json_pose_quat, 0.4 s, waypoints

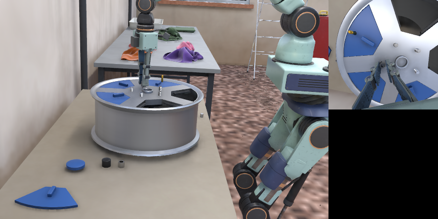R 580 24 213, 0 -1 -100, -53 85 -1, 18. Base. Camera 432 1375 567, 4 -94 -33, -100 -6 5
{"arm": {"position": [0.580, 0.024, 0.213], "rotation": [0.002, 0.273, -0.962, 0.004], "gripper": 0.018}, "base": [0.000, 0.000, 0.000]}

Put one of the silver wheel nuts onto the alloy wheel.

{"arm": {"position": [0.578, 0.022, 0.211], "rotation": [0.002, 0.622, -0.783, 0.000], "gripper": 0.030}}
